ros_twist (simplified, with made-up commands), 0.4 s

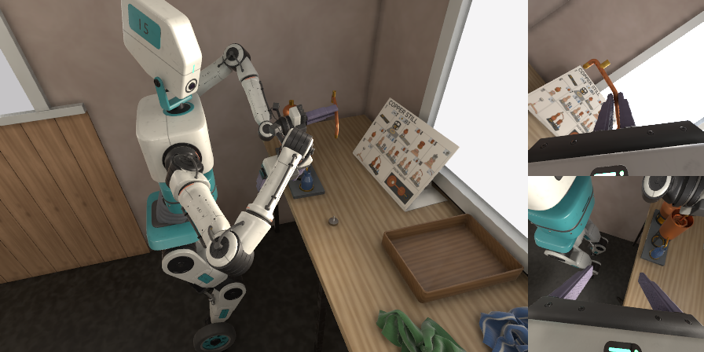R 318 -255 268, -7 52 -85, 99 13 0, 108. L 609 -34 352, 99 -2 13, -13 -42 90, 12. Base. Camera 105 -1001 914, 18 76 -62, 96 -27 -6

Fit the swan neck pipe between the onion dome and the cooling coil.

right_twist: {linear: {x: 0.000, y: 0.000, z: 0.000}, angular: {x: 0.00, y: 0.00, z: 0.00}}
right_gripper: {position: 0.108}
left_twist: {linear: {x: 0.000, y: 0.000, z: 0.000}, angular: {x: 0.00, y: 0.00, z: 0.00}}
left_gripper: {position: 0.000}
cmd_vel: {linear: {x: -0.159, y: -0.014}, angular: {z: 0.462}}
